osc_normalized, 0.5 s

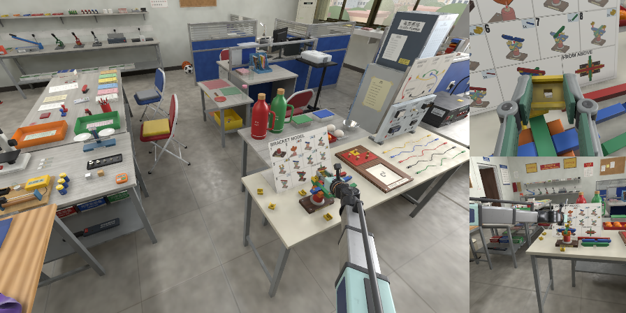R 917 120 192, 82 48 -32, 52 -85 7, 31. Base. Camera 33 206 926, 71 32 -63, 42 -91 0

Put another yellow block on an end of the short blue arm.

[0.051, -0.218, -0.125, -0.210, 0.361, 0.304, 0.99, 0.000, 0.000, 0.000]
